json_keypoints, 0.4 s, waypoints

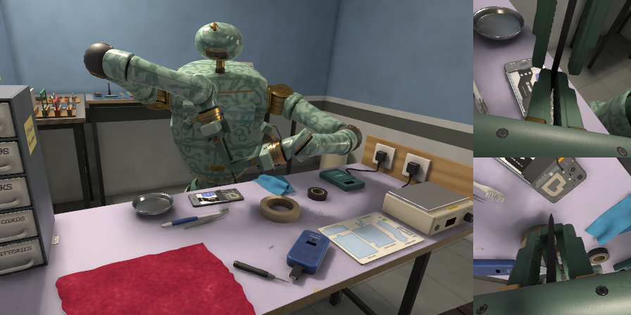R 494 21 128, 11 39 -92, -97 25 -1, 24. L 499 39 108, -23 -88 -41, -97 26 -2, 5. Base. Camera 1277 -29 419, -94 9 -34, 8 100 5
{"right": {"points": [480.6, -25.7, 238.2, 515.0, 15.1, 128.5, 472.3, 26.2, 128.1]}, "left": {"points": [526.5, 145.0, 157.5, 486.8, 42.3, 108.3, 511.2, 35.8, 108.6]}, "base": [0.0, 0.0, 0.000]}

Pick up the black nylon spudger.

{"right": {"points": [480.3, -25.4, 238.5, 503.5, 18.1, 128.7, 484.1, 23.2, 128.4]}, "left": {"points": [526.6, 144.9, 157.4, 486.8, 42.2, 108.1, 511.4, 35.6, 108.5]}}
